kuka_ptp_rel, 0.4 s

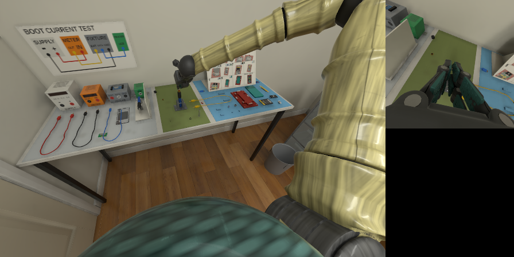R joints 135 37 40 115 62 43 88, 831 -172 983, 72 5 -69, 6 -100 0, 6. Torso joints 523. Base. Camera 126 -25 1371, 65 -21 -73, -31 -95 0

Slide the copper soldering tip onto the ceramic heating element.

PTP_REL {A1 -0.69, A2 -0.04, A3 -0.01, A4 0.08, A5 -1.07, A6 0.04, A7 0.83}
GRIP(0.0)
